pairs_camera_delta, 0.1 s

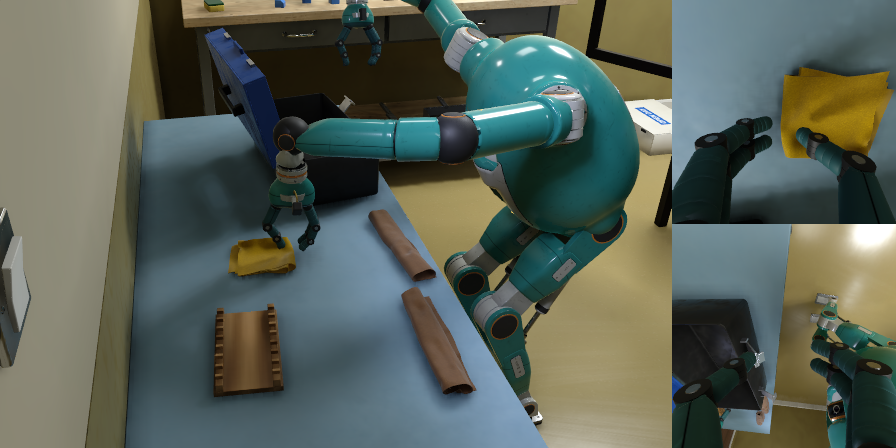R 65 -455 1924, 5 98 17, 93 -11 35, 60, tips 0 -40 146, 12 38 147, -12 37 147. L -91 35 1428, -3 86 51, -99 5 -14, 26, tips 0 22 145, 12 -21 146, -12 -21 146. Base. Camera 788, 0 -86 -51

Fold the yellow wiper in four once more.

R: position x=+0 y=+0 z=+0 grip=+1 thumb thumb_x=+0 thumb_y=+0 thumb_z=+0 index index_x=+0 index_y=+0 index_z=+0 middle middle_x=+0 middle_y=+0 middle_z=+0 | L: position x=+0 y=+8 z=+5 rotation rx=+0.0 ry=+0.0 rz=+0.1 grip=+1 thumb thumb_x=+0 thumb_y=+1 thumb_z=+0 index index_x=+0 index_y=-1 index_z=+0 middle middle_x=+0 middle_y=+0 middle_z=+0 | base forward=+0 left=+0 turn_left=+0.0
